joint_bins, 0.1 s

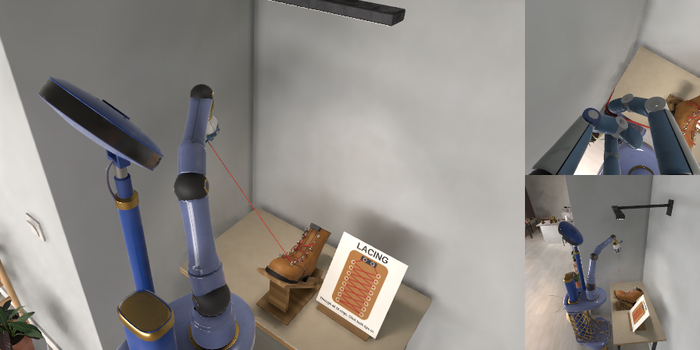R joints -72 19 -41 56 16 84 127, 434 374 1368, 31 30 -90, 4 -95 -30, 10, tips 0 27 99, 5 0 131, -6 1 132. Torso joints 583. Base. Camera -517 -618 2174, 65 50 -57, 62 -79 2

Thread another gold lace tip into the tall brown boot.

127 127 128 129 127 127 128 0 128 128 128 128 128 128 128 128 128 128 128 128 128
